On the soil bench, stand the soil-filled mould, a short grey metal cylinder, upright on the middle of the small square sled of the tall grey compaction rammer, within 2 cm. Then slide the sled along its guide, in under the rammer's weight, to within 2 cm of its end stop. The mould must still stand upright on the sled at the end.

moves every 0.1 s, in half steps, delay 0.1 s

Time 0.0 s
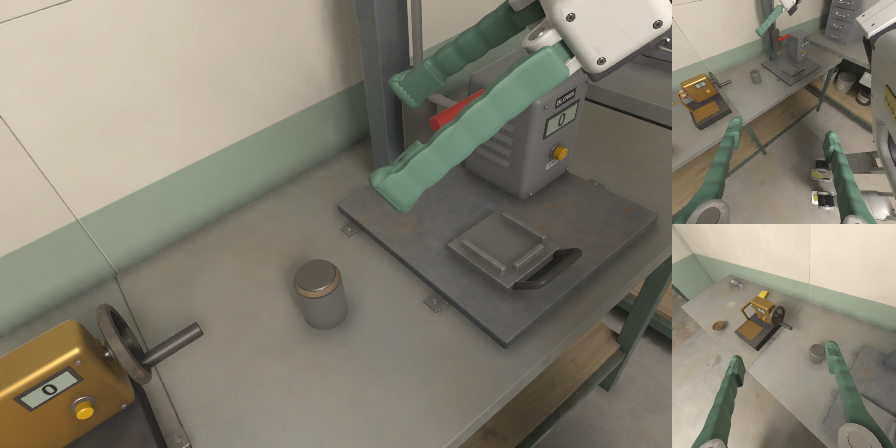C543 R501550325422562510517504599124e626520345 L517544194503560580597517483124e486527071

hold
R496508503
R493522505500502500500
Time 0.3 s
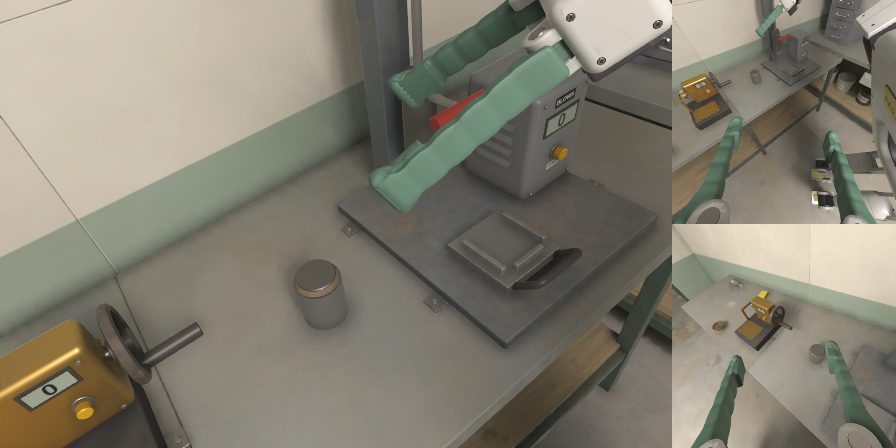C543 R501551325422562510517504599124e626520345 L517544194503560580597517483124e486527071

R486542511499506502500
R479564516499508502500
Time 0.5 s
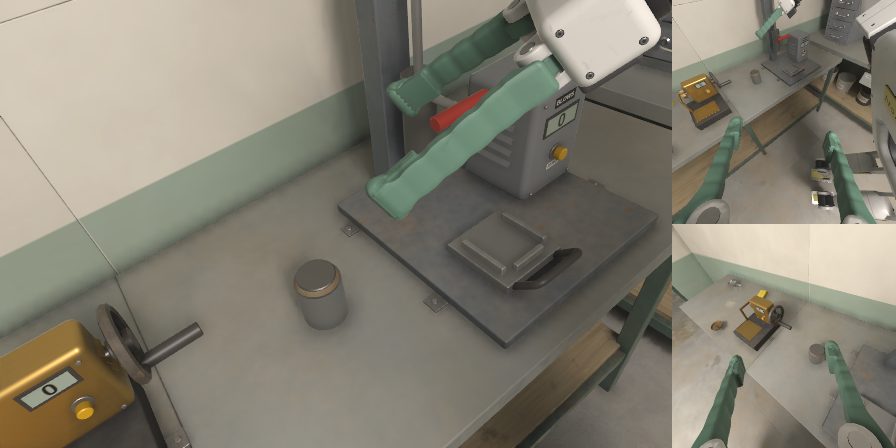C543 R500555326422561512518505598124e626521346 L517544194503560580597517483124e486527071

R474580521499510502500
R474590523499512502500
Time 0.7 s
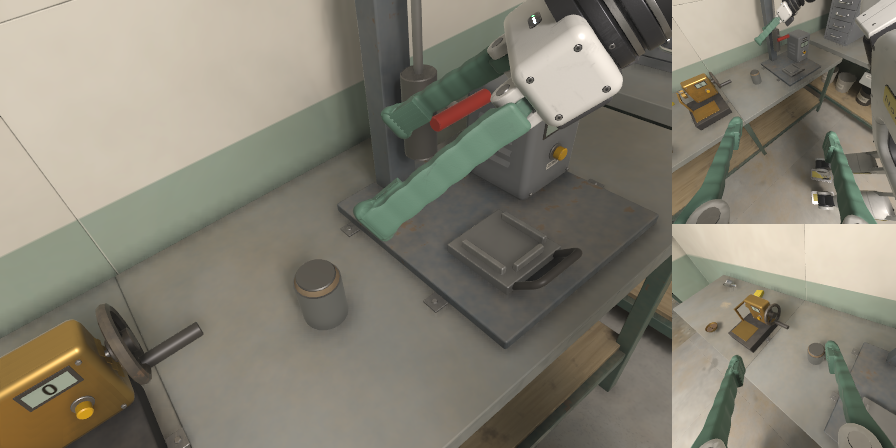C543 R497564328422561514522505597124e624523347 L517544194503560580597517483124e486527071

R475594526499514502500
R475594526499516502480
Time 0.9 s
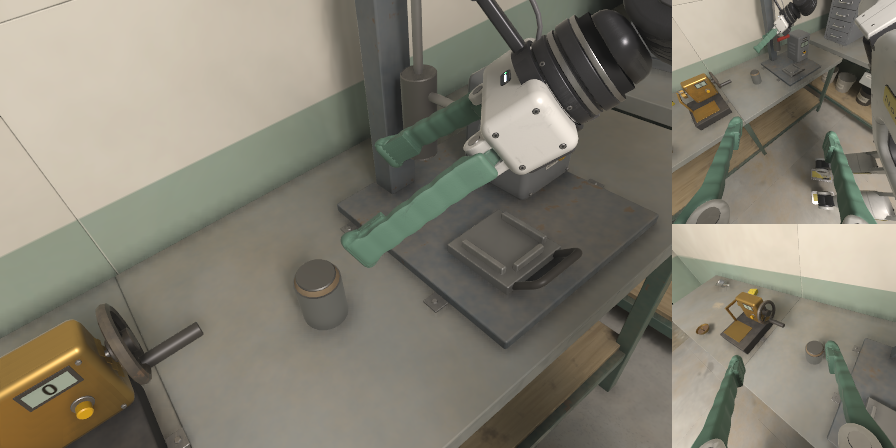C543 R494574331423561518527506596124e621525348 L517544194503560580597517483124e486527071

R475594526499518502500
R476596526499518502500
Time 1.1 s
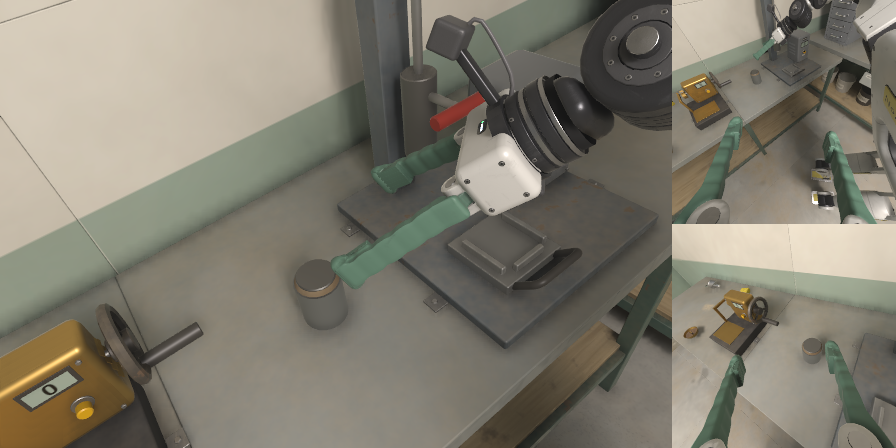C543 R491584333424560522533506594114e617529349 L517544194503560580597517483124e486527071

R478596527502520501500
R479594530503522499500
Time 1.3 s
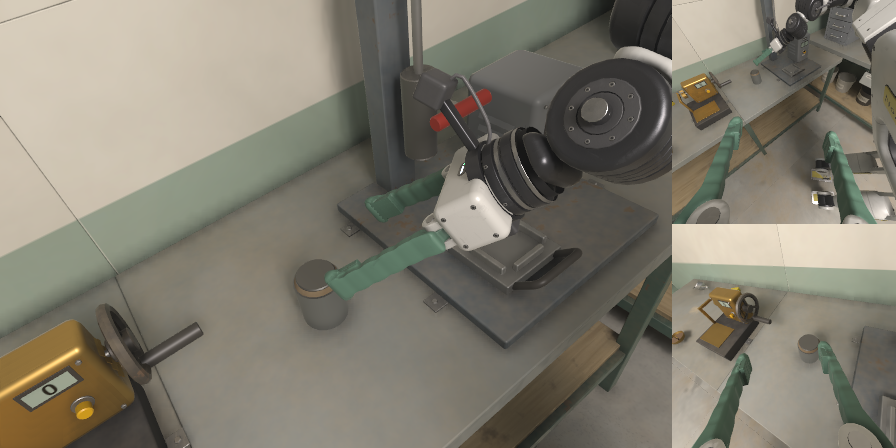C543 R489594336425560528539506592104e612533351 L517544194503560580597517483124e486527071

R481592531503524499500
R484590532503526499500
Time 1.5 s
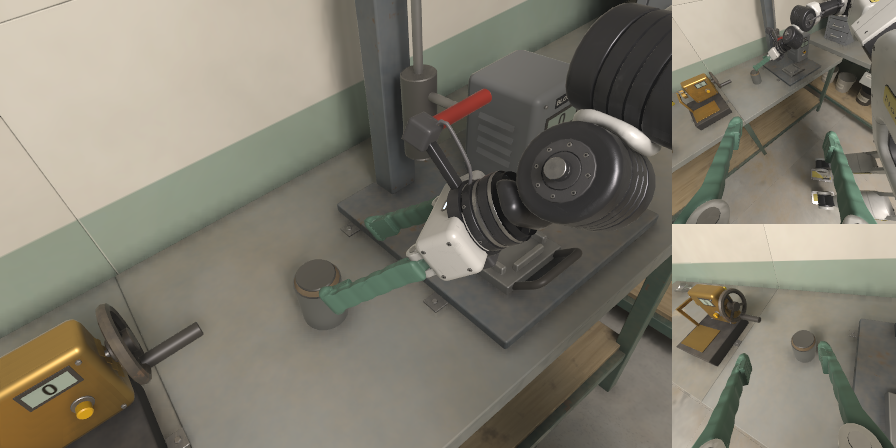C543 R487601339427560533545506589104e609537352 L517544194503560580597517483124e486527071

R491582529505526498500
R495568524506522496500
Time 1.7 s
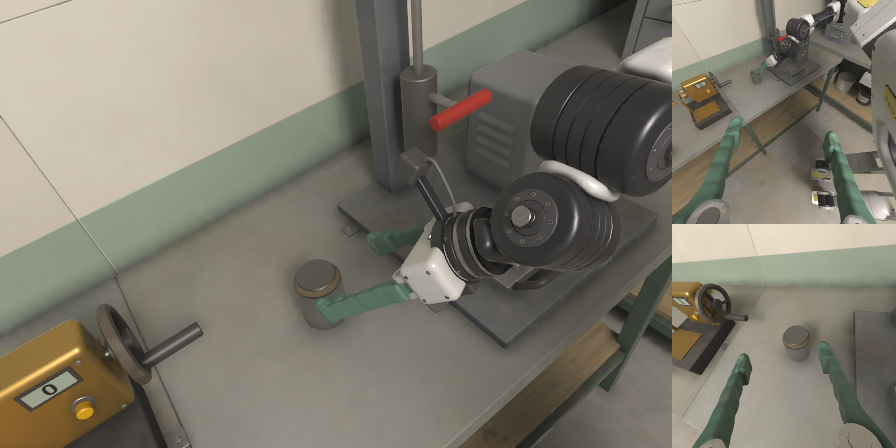C543 R485613343432560542555504583104e601548352 L516544194503560580597517483124e486527071

R500550518506518496500
R503532512504512497500
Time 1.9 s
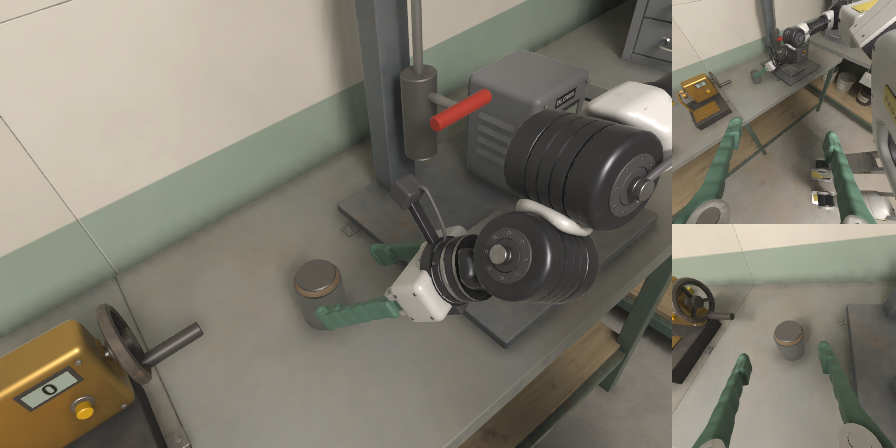C543 R485619345436560548561501579104e597553352 L516544194503560580597517483124e486527071

R502518505503506499500
R501506503
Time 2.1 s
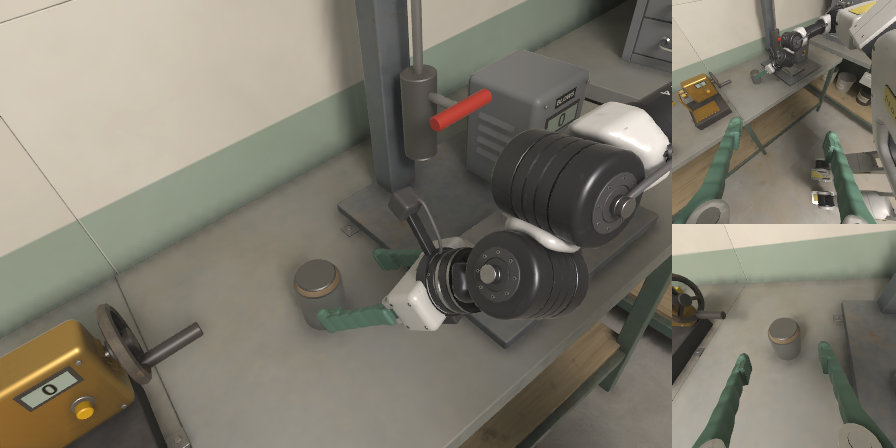C543 R485621346438560550563500578104e595555352 L516544194503560580597517483124e486527071

hold
hold
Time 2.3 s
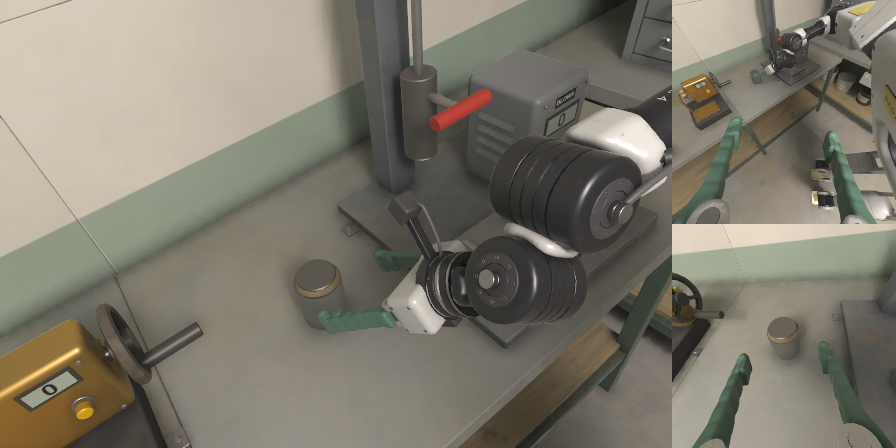C543 R485621346438560550563500578104e595556352 L517544194503560580597517483124e486527071

R497502501
R491508509
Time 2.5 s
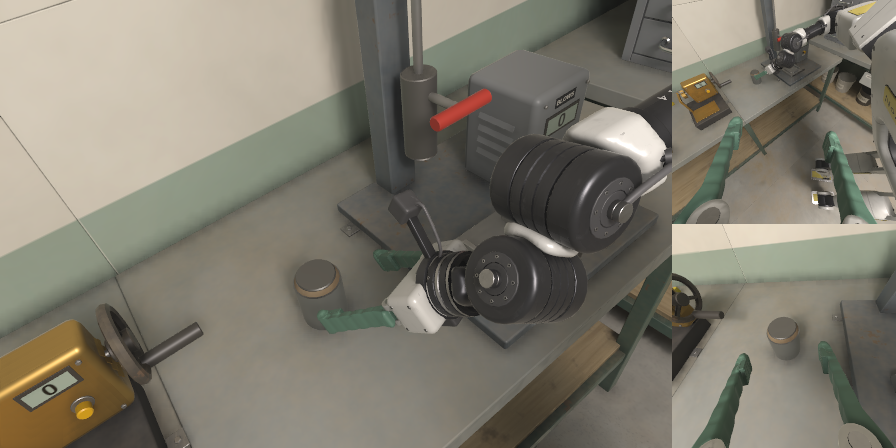C543 R485621346438560550563500578104e595556352 L517544194503560580597517483124e486527071

R481518516
R468530525
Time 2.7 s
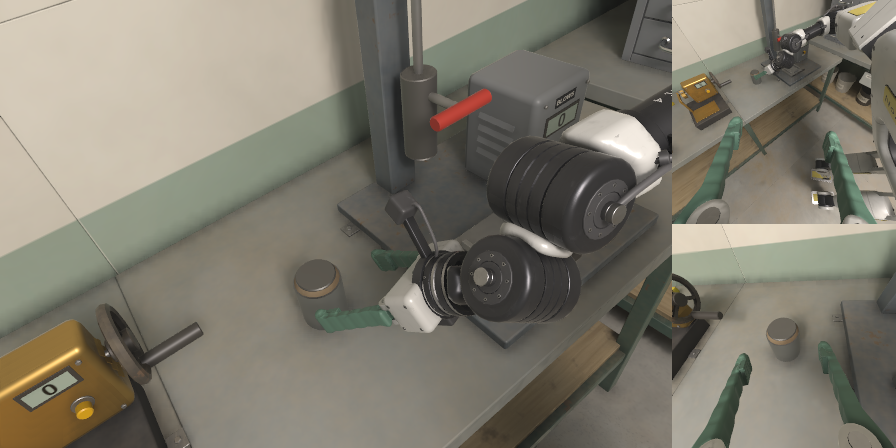C543 R483623348438560550563500578104e595556352 L517544194503560580597517483124e486527071

R457540535498502499500e479522497
R452546539
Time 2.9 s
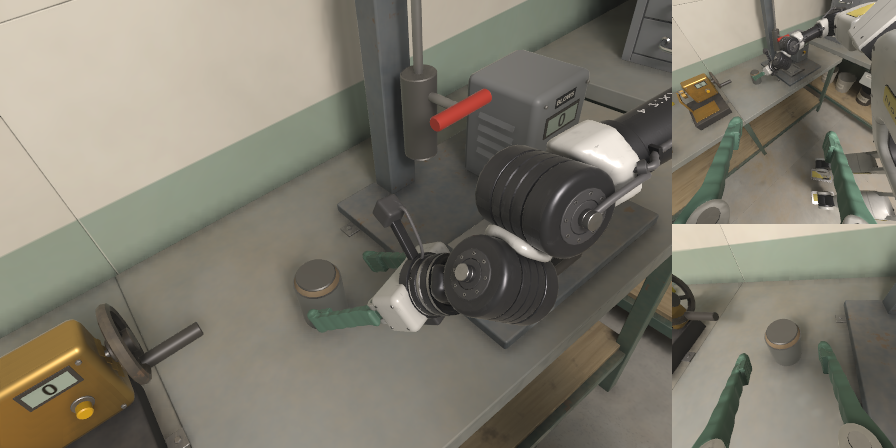C543 R480626350438560550563500578104e594558352 L517544194503560580597517483124e486527071

R453542538500500500500
R462538533
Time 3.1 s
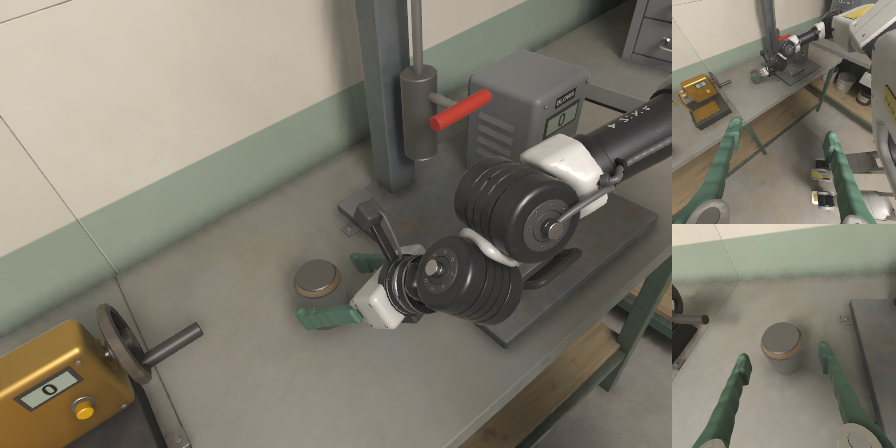C543 R475631354439561551564500577104e591561351 L516544194503560580597517483124e486527071

R467530527502500501460
R478520518502500501460
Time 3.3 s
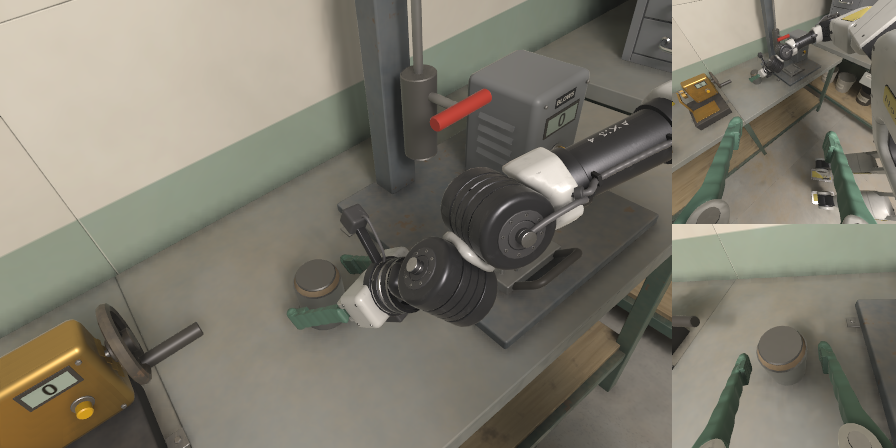C543 R470636359439561551564500577104e588565350 L517544194503560580597517483124e486527071

R487512509500498500460
R493504505499500502461
